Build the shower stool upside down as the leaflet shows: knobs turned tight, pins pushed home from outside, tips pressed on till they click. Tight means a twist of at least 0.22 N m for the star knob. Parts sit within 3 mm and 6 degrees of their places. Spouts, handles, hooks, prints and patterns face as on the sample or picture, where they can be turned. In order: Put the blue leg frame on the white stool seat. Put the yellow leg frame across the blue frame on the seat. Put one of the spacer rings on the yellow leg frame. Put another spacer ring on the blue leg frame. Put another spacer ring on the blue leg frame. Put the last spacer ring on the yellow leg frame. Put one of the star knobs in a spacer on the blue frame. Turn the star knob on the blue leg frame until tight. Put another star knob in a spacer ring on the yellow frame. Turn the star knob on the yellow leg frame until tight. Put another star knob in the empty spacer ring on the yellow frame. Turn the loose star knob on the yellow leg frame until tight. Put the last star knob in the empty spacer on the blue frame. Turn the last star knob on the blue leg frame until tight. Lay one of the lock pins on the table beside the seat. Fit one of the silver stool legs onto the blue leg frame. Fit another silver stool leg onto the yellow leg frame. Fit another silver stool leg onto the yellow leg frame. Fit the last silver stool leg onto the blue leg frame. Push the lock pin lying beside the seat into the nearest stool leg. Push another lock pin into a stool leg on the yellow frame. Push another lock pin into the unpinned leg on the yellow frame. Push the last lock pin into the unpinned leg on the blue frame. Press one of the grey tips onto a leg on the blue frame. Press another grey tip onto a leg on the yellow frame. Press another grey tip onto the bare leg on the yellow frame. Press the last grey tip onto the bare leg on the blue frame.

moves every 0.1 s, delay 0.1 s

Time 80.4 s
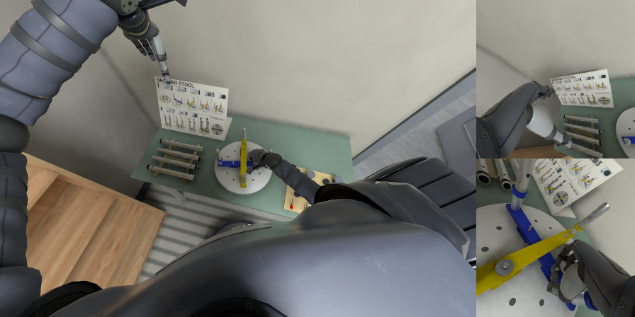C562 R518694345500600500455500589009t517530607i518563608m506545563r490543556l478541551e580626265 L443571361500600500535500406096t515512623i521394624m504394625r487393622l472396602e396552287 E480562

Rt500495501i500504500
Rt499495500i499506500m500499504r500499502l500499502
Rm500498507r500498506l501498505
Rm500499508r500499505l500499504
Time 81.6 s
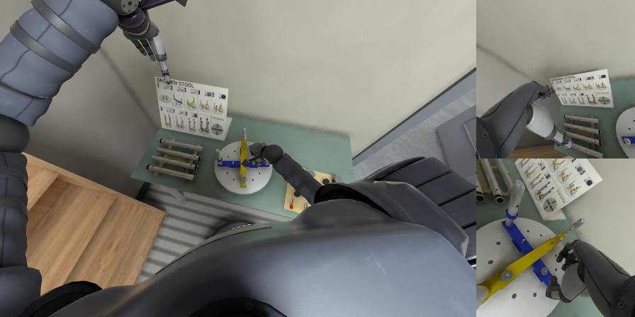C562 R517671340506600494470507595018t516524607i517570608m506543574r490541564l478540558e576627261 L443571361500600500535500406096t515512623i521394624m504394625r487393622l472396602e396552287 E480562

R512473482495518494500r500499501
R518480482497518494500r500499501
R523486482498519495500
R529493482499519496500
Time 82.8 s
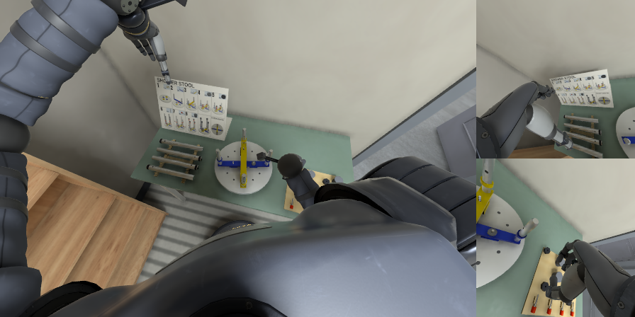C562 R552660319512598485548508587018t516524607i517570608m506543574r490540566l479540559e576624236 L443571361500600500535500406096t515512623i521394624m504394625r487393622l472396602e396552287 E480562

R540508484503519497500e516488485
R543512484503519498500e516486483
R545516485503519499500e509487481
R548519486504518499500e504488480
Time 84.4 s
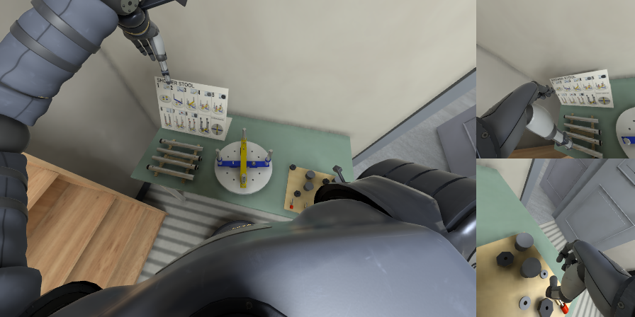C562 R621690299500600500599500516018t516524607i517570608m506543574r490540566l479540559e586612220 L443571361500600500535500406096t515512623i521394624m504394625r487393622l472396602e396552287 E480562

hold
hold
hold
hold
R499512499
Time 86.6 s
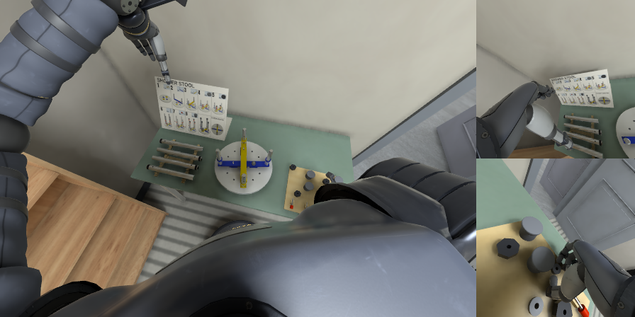C562 R622705299500600500599500515015t517526607i517568608m506543574r490540566l479540559e583617226 L443571361500600500535500406096t515512623i521394624m504394625r487393622l472396602e396552287 E480562

R499501500t500502500i500495500
Ri500495500
R500501500t500502500i500495500
R500502500t500499499i500499499
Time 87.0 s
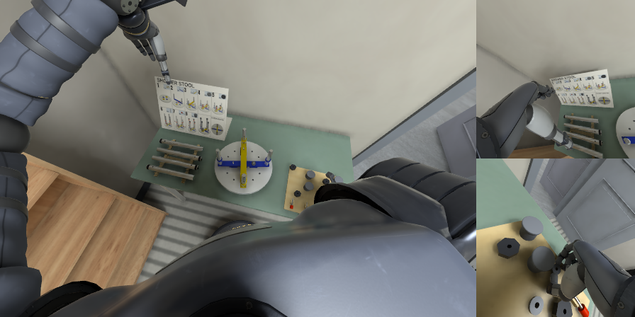C562 R621705299500600500599500515009t517529607i518562608m506543574r490540566l479540559e582617225 L443571361500600500535500406096t515512623i521394624m504394625r487393622l472396602e396552287 E480562

Rt501502498i501497498m500500499r500500499l500500499
Rt501506497i501495497m500500497r500500497l500500497
R500501500t501507498i501494498
Rt500507498i501493498m500500497r500500497
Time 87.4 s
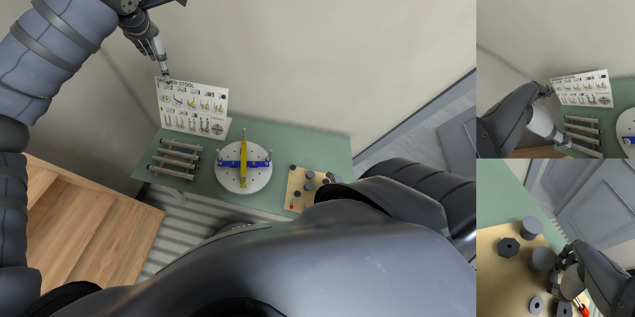C562 R621705299500600500599500515008t518530606i518562607m506543571r490540564l479540557e582617226 L443571361500600500535500406096t515512623i521394624m504394625r487393622l472396602e396552287 E480562

Ri501492497m500500497r500500497l501501498
Rt500507497m500500497l501501498
Rm500500497r500500497l501501498
Rm500500497r500500497l500500498
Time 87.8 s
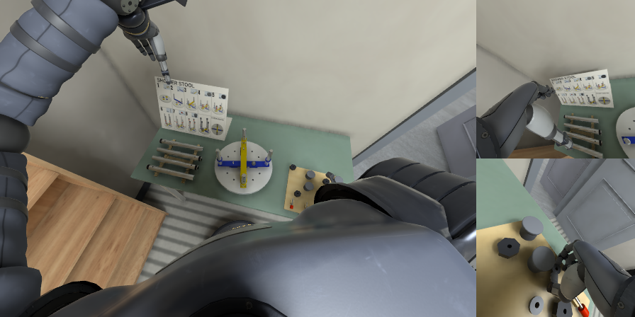C562 R621705299500600500599500515007t518530607i518562608m506543568r490540561l479540555e582617226 L443571361500600500535500406096t515512623i521394624m504394625r487393622l472396602e396552287 E480562

R500499500
R500494500m500500497r500501497l500500498
R500487500
R500479499
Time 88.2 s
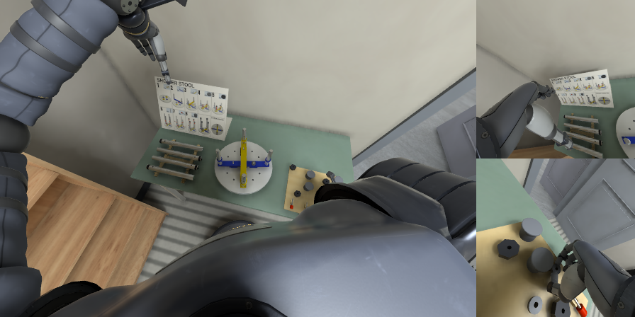C562 R621702299500600500599500515007t517531607i518562608m506543564r490541557l479541552e583616224 L443571361500600500535500406096t515512623i521394624m504394625r487393622l472396602e396552287 E480562

R496469501500498500500m500501499r499501499l500501499
R487461504500495501500e509486484
R475458507499491501500e510485485
R465462510499487502500m500501499r500502499e508487488
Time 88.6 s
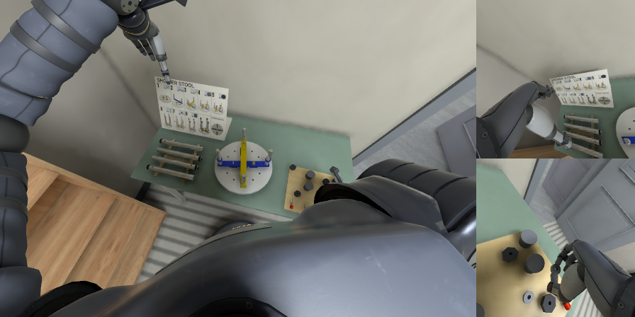C562 R616686300499600500598501522007t517531607i518562608m506544563r490541556l478542551e586611218 L443571361500600500535500406096t515512623i521394624m504394625r487393622l472396602e396552287 E480562

R460466512499485503500e507490492
R458467513499485503500e508493497
R457468513499485502500e508495501
R456471514499484502500e507498505
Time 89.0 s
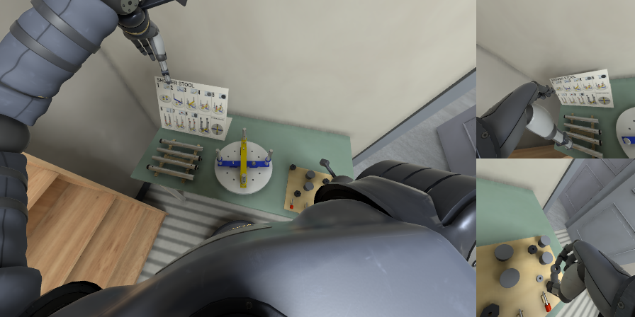C562 R598671305497600498590504543008t517531607i518562608m506545562r490543556l478542551e589608216 L443571361500600500535500406096t515512623i521394624m504394625r487393622l472396602e396552287 E480562

R455474515500484502500e507501509
R453476517500483501500
R452480519501483500500
R451484520501482500500
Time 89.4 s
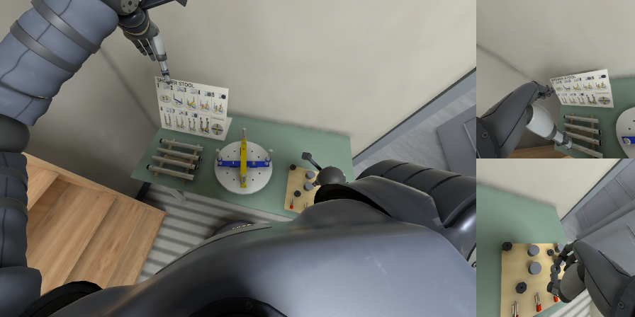C562 R578660312496600497577505564008t517531607i518562608m506545562r490543556l478542551e591610222 L443571361500600500535500406096t515512623i521394624m504394625r487393622l472396602e396552287 E480562

R450488520502482500500e500514527
R449491521502482500500
R449495522502482499500
R449498522502482499500
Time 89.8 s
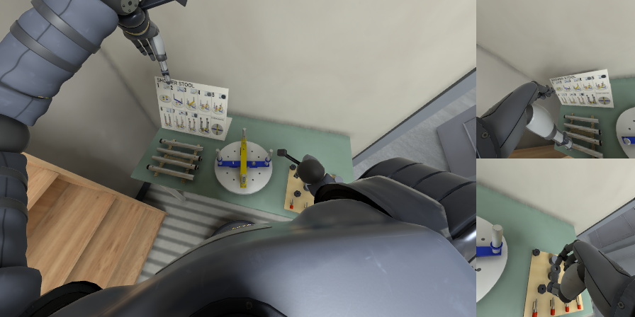C562 R556656321498600499557502582008t517531607i518562608m506545562r490543556l478542551e588618234 L443571361500600500535500406096t515512623i521394624m504394625r487393622l472396602e396552287 E480562

R449501522502482499500
R449503522502482500500e486515533
R449507521502483500500e484513533
R449510520501483500500
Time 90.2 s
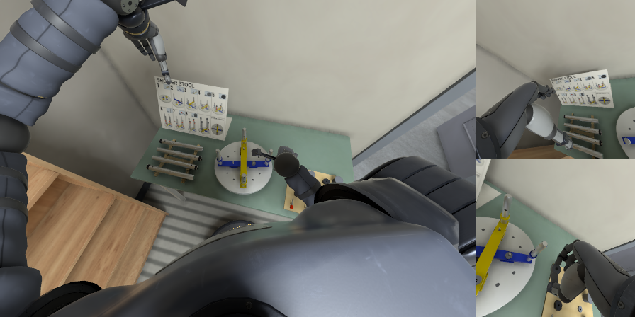C562 R534657330500600501534499594008t517531607i518562608m506545562r490543556l478542551e582625249 L443571361500600500535500406096t515512623i521394624m504394625r487393622l472396602e396552287 E480562

R449513519501483500500
R450515519500483500500
R451518518500483500500
R451519518499483501500
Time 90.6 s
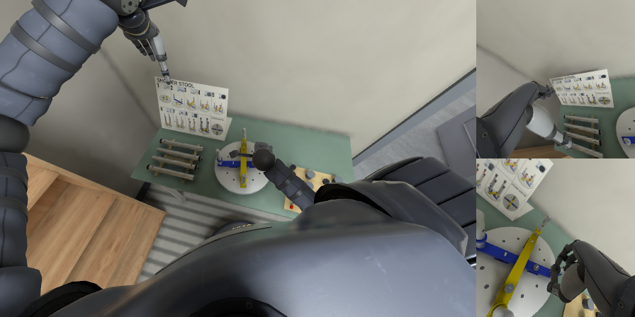C562 R513663338501600502509498600008t517531607i518562608m506545562r490543556l478542551e571629261 L443571361500600500535500406096t515512623i521394624m504394625r487393622l472396602e396552287 E480562

R452523517499484501500
R454527517499485501500
R463532513499488501500e482501521
R476537508500492501500e489500512
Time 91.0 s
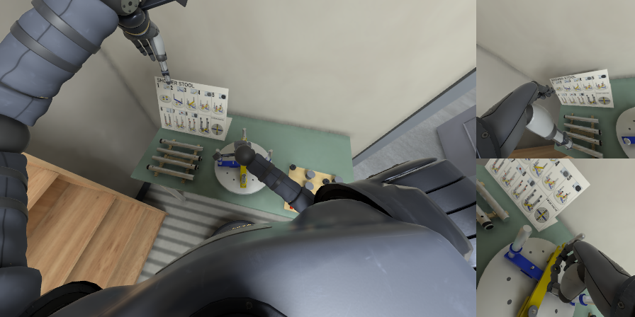C562 R494673344501600500487500599008t517531607i518562608m506545562r490543556l478542551e561630271 L443571361500600500535500406096t515512623i521394624m504394625r487393622l472396602e396552287 E480562

R489538504500496501500
R497533501
R500522499
R501511498
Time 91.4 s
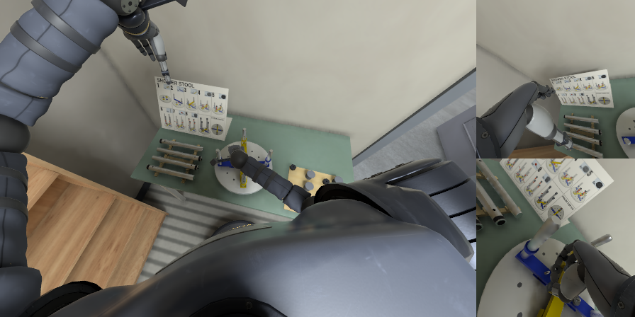C562 R490686346500600500484500599008t517531607i518562608m506545562r490543556l478542551e559630273 L443571361500600500535500406096t515512623i521394624m504394625r487393622l472396602e396552287 E480562

hold
hold
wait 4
R500502500
R500505501
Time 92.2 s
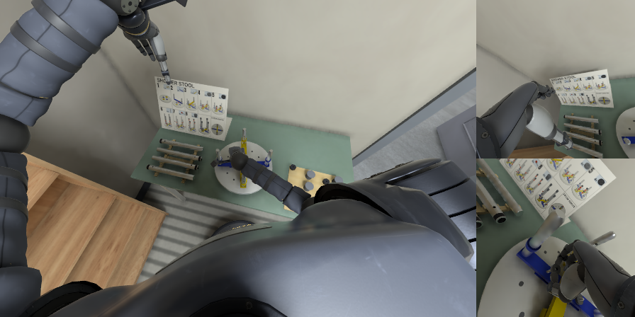C562 R491687345500600500484500599008t517531607i518562608m506545562r490543556l478542551e559630272 L443571361500600500535500406096t515512623i521394624m504394625r487393622l472396602e396552287 E480562

R499507501
R499507500
R500506499e501500503
R500506500e503499504
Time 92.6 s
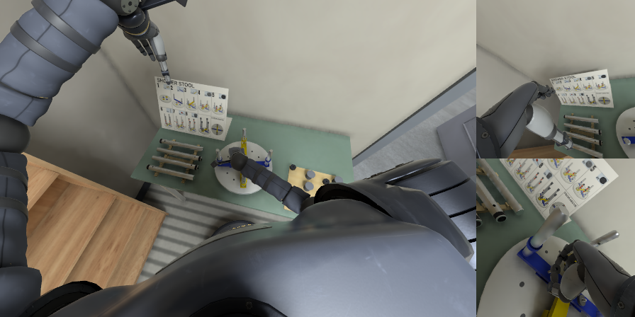C562 R490689345500600500484500599008t517531607i518562608m506545562r490543556l478542551e558631272 L443571361500600500535500406096t515512623i521394624m504394625r487393622l472396602e396552287 E480562

R500507501e502499505
R499507500e502499504
R500507500e502499505
R500506500e502499504
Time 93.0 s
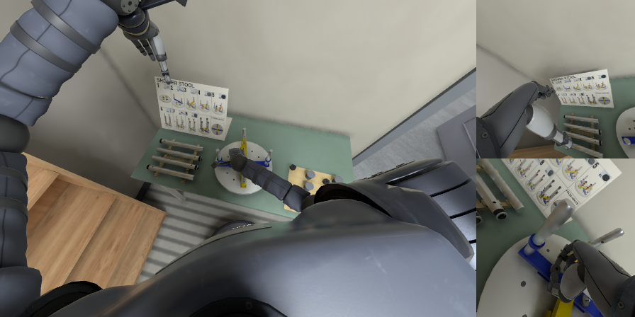C562 R490692346500600500484500599008t517531607i518562608m506545562r490543556l478542551e559630274 L443571361500600500535500406096t515512623i521394624m504394625r487393622l472396602e396552287 E480562

R500506500e501499503
R500507500
R500507500
hold
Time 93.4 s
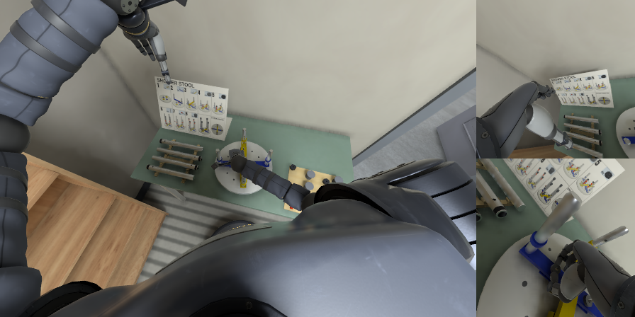C562 R490694346500600500484500599008t517531607i518562608m506545562r490543556l478542551e559630275 L443571361500600500535500406096t515512623i521394624m504394625r487393622l472396602e396552287 E480562

hold
hold
Rt501503498i501496498
R500500499t500499500i500500501
Rt500498500i500502500
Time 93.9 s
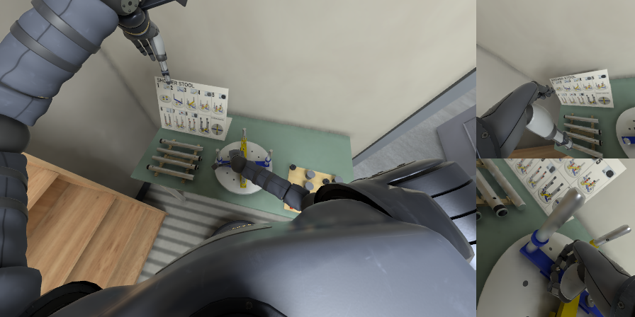C562 R490695346500600500484500599008t517531607i518562608m506545562r490543556l478542551e559630275 L443571361500600500535500406096t515512623i521394624m504394625r487393622l472396602e396552287 E480562

Rt500497500i500503500
Rt499496500i499504499
Rt499494500i499506499m500499503r500498502l500499501
Rt499496500i499505500m500498507r500499504l501497503
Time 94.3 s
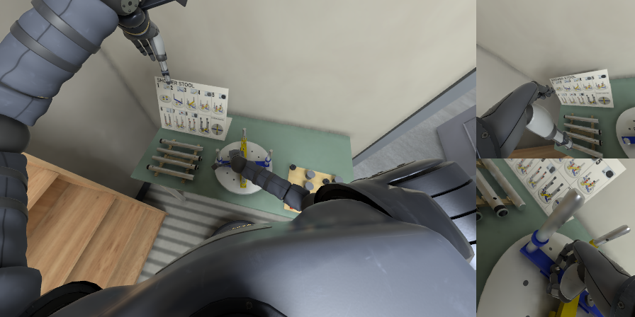C562 R490694345500600500484500599014t517527607i517566608m506545562r490543556l478542551e559630275 L443571361500600500535500406096t515512623i521394624m504394625r487393622l472396602e396552287 E480562

R501498500m500499508r500497505l501498505
R502486500m500499507r500499506l500499503
R506472499500502500500m500500505l500500502
R516462495500506500500r500500504l500500502
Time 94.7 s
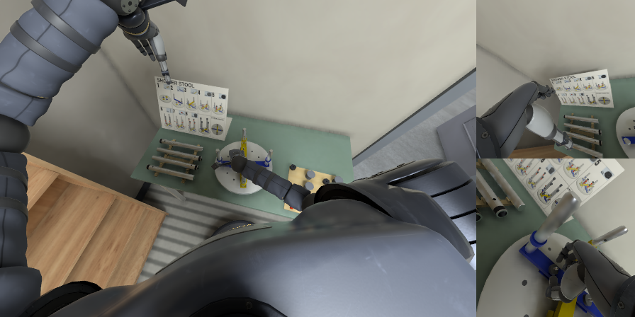C562 R491692345500600500484500599018t517523607i517570608m506543571r490540561l479539555e560630275 L443571361500600500535500406096t515512623i521394624m504394625r487393622l472396602e396552287 E480562

R527460490501511500500r500500502
R535464486501515500500m500500501r500500502e521498481
R540468484501518500500l500500502e521498478
R542471483501520500500r500500501e518498476
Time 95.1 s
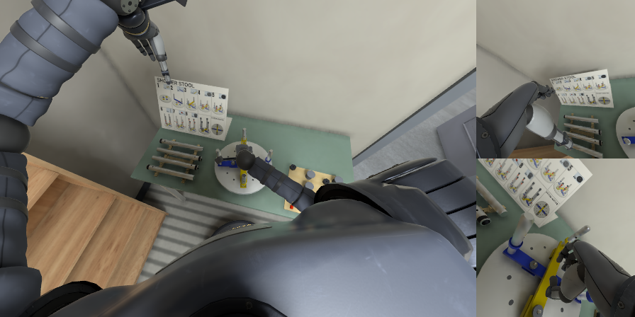C562 R503674341499600501502499600018t517523607i517570608m506543574r490540565l478539557e570629267 L443571361500600500535500406096t515512623i521394624m504394625r487393622l472396602e396552287 E480562

R543473482501520500500
R542476482501520500500l501500501
R542479482500520500500
R542483483500520500500
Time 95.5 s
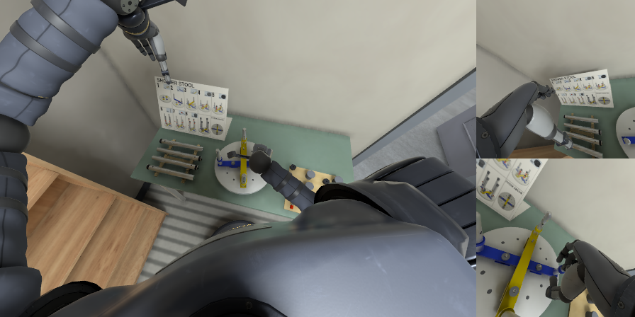C562 R519663335499600503527497596018t517523607i517570608m506543574r490540566l478539559e575628258 L443571361500600500535500406096t515512623i521394624m504394625r487393622l472396602e396552287 E480562

R542487483500520499500
R541491483500520499500e510493477
R541495483500520500500e510492477
R541499483500520500500e509492476
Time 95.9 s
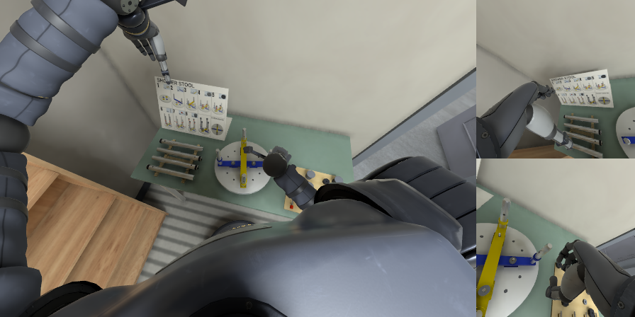C562 R538656327500600504556497583018t517523607i517570608m506543574r490540566l479539559e581625246 L443571361500600500535500406096t515512623i521394624m504394625r487393622l472396602e396552287 E480562

R540502482500520500500e507493475
R540505483500520500500
R540509483500519500500
R539513483500519500500
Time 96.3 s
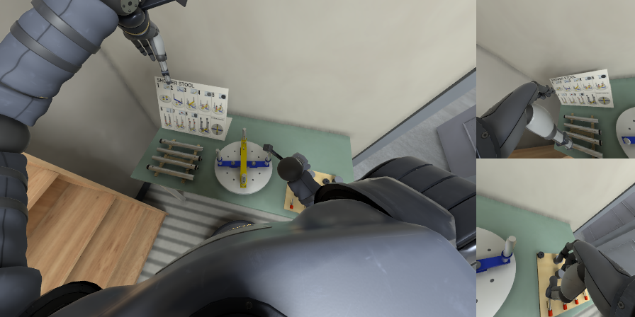C562 R556657320500600504578498563018t517523607i517570608m506543574r490540566l479539559e583621235 L443571361500600500535500406096t515512623i521394624m504394625r487393622l472396602e396552287 E480562

R538517483499520500500
R538520484499520500500e498494483
R538523484499519500500
R538527483499519500500
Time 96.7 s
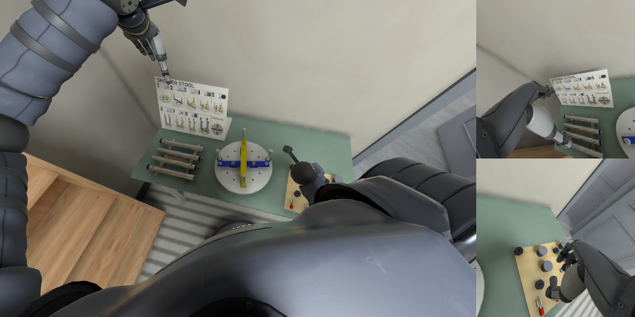C562 R573664313500600503592499538018t517523607i517570608m506543574r490540566l479539559e582618227 L443571361500600500535500406096t515512623i521394624m504394625r487393622l472396602e396552287 E480562

R538529483499519500500e497497490
R538531483499519500500e505496497
R538533484499519500500e507497501
R537533485499519500500e501500502
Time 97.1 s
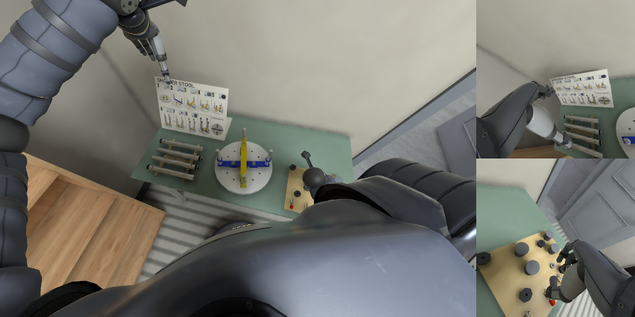C562 R589677306500600501599500511018t517523607i517570608m506543574r490540566l479539559e583617224 L444571361500600500535500406096t515512623i521394624m504394625r487393622l472396602e396552287 E480562

R534531486499518500500e496503503
R527525488499515500500e495504504
R519517491500510500500e497504503
R509509495500505500500e499502501
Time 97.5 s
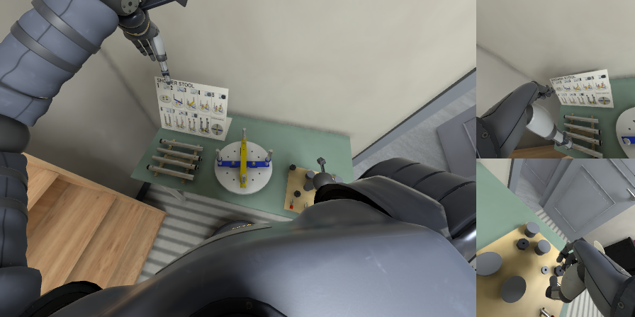C562 R602688300500600500599500486018t517523607i517570608m506543574r490540566l479539559e581618226 L443571361500600500535500406096t515512623i521394624m504394625r487393622l472396602e396552287 E480562

hold
hold
hold
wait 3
R501511500
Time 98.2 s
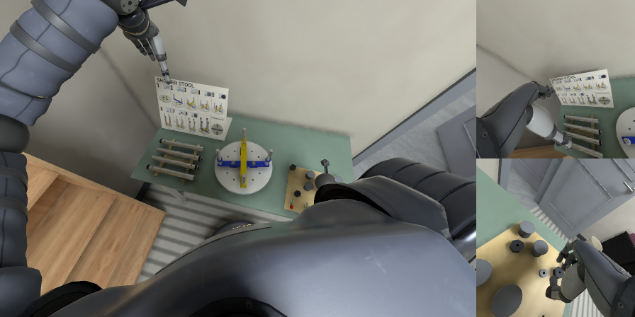C562 R604690299500600500599500484018t517523607i517570608m506543574r490540566l479539559e581618226 L443571361500600500535500406096t515512623i521394624m504394625r487393622l472396602e396552287 E480562

R501522501500500499500
R500529500
R500530500
R500525500
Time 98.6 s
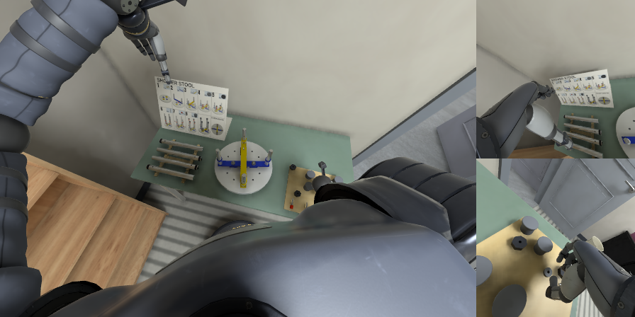C562 R604697300500600500599500484018t517523607i517570608m506543574r490540566l479539559e579620228 L443571361500600500535500406096t515512623i521394624m504394625r487393622l472396602e396552287 E480562

R500519500
R500511500
hold
hold
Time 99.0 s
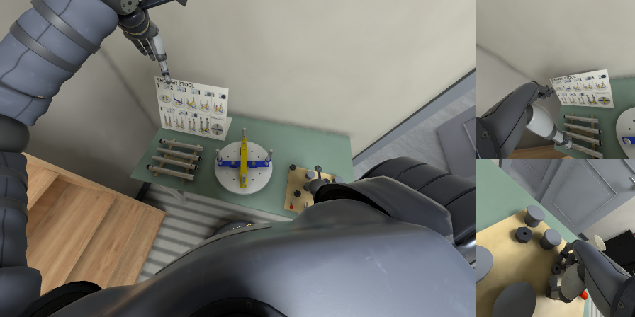C562 R604705300501600500599499484018t517523607i517570607m506543574r490540566l479539559e577622231 L443571361500600500535500406096t515512623i521394624m504394625r487393622l472396602e396552287 E480562

hold
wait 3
Rt501505500i501495501
Ri501495500
hold
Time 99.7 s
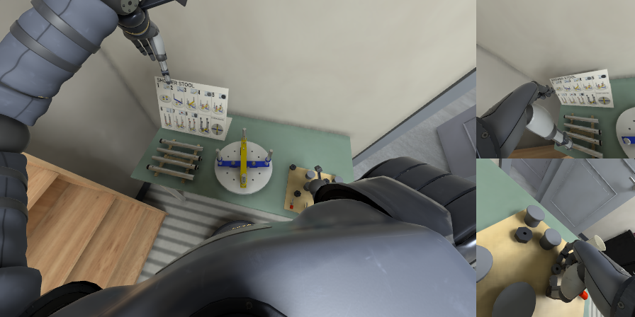C562 R604705300501600500599499484013t517527607i518566608m506543574r490540566l479539559e577622231 L443571361500600500535500406096t515512623i521394624m504394625r487393622l472396602e396552287 E480562

Rt500502500i500495500
R500502500i500495500
Rt500502500
Rt500499500i500499500
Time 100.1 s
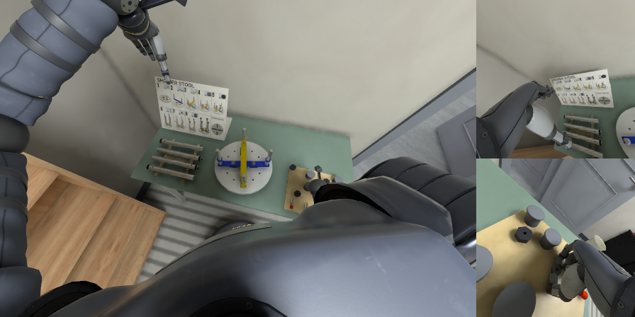C562 R604705300501600500599500484009t517528607i518562608m506543574r490540566l479539559e577622231 L443571361500600500535500406096t515512623i521394624m504394625r487393622l472396602e396552287 E480562

Rt500503498i500497498m500500499r500500499l500500499
Rt501506497i501495497m500500497r500500497l500500497
Rt501507497i501494497
Rt501507498i501492498m500500497r500500497l501501497
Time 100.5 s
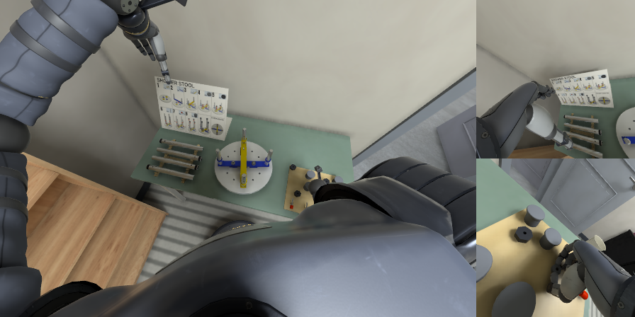C562 R604705300500600500599500484008t517530606i518562607m506543572r490540563l479539557e577622231 L443571361500600500535500406096t515512623i521394624m504394625r487393622l472396602e396552287 E480562

Rm500500497r500500497l501501498
Rm500500497l501501498
Rt501507497m500500497r500500497l500500498
hold
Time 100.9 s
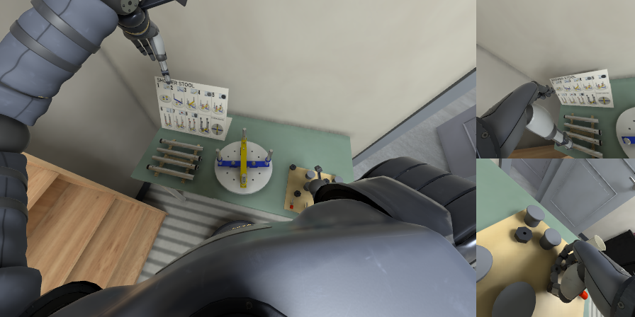C562 R604705300501600500599499484007t517530607i518562608m506543568r490540560l479540554e577622231 L443571361500600500535500406096t515512623i521394624m504394625r487393622l472396602e396552287 E480562

Ri502492496m500500497r500501497l500500498
hold
Rm500500497r500501498l500501498
hold
R500499500m500501498r499501499
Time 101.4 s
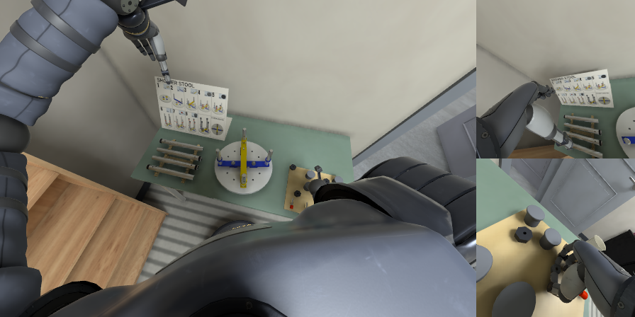C562 R604705300501600500599500484007t517530607i519562608m506543564r490541557l479541552e577622231 L443571361500600500535500406096t515512623i521394624m504394625r487393622l472396602e396552287 E480562

R500495500e507496498
R500487500e511494496
R501479500m500501499r500501499l500501499
R497472508500499500500
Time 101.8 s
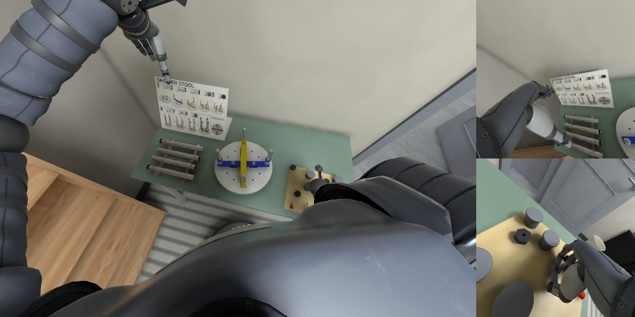C562 R604701300501600500599499484008t517530607i519562608m506544563r490542557l478541551e580620229 L443571361500600500535500406096t515512623i521394624m504394625r487393622l472396602e396552287 E480562

R490469521500498498500
R483474535501497497500
R479485545501496496500e496513534
R477493551501496496500e494514542
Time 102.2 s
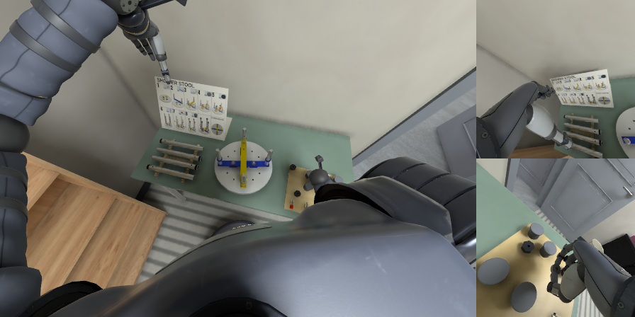C562 R599689310503600501599497487008t517530607i519562608m506545562r490542556l478542551e580623237 L443571362500600500535500406096t515512623i521394624m504394625r487393622l472396602e396552287 E480562

R476495551502496496500e490514544
R474493549502496496500e486512542
R471491547502496496500e484509542
R468490545502496497500e482507541
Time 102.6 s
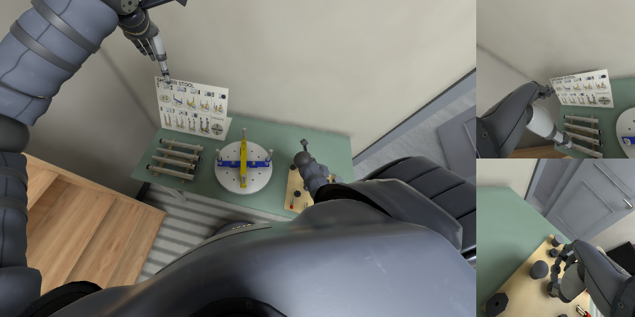C562 R588686331510599504599491493008t517530607i519562608m506545562r490542556l478542551e574628255 L443571361500600500535500406096t515512623i521394624m504394625r487393622l472396602e396552287 E480562

R465489543502497498500e480505539
R463487540502497499500
R460485536
R457485532501497501500
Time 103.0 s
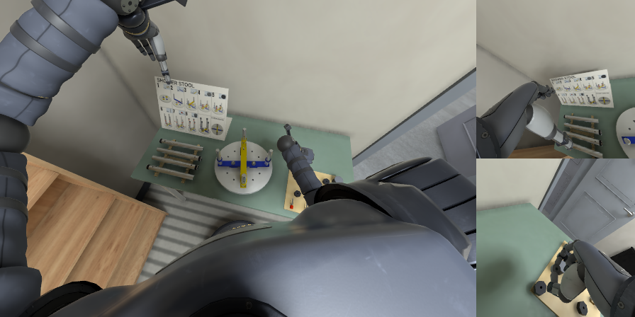C562 R573680349512599507599488497008t517530607i519562608m506545562r490542556l478542551e564630271 L443571361500600500535500406096t515512623i521394624m504394625r487393622l472396602e396552287 E480562

R454485528501495501500e480497531
R451487523500493502500e481496527
R450489519499491502500e478497522
R447492514498489503500e475497517
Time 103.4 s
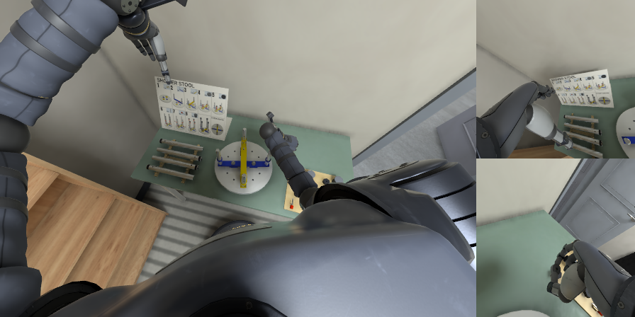C562 R553674361510599508599490505008t517530607i519562608m506545562r490542556l478542551e554629283 L443571361500600500535500406096t515512623i521394624m504394625r487393622l472396602e396552287 E480562

R445493510497488503500e475496514
R445494506497487503500
R445495504497485503500
R444498503497485503500
